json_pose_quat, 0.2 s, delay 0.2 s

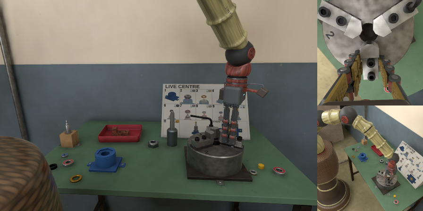R 564 -476 881, 1 0 -100, 93 -37 1, 31. Base. Camera -81 -373 1168, 93 22 -28, 23 -97 -1
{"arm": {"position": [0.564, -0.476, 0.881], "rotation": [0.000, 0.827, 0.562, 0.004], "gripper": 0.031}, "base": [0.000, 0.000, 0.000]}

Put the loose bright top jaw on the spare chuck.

{"arm": {"position": [0.564, -0.476, 0.878], "rotation": [0.001, 0.827, 0.562, 0.005], "gripper": 0.020}}
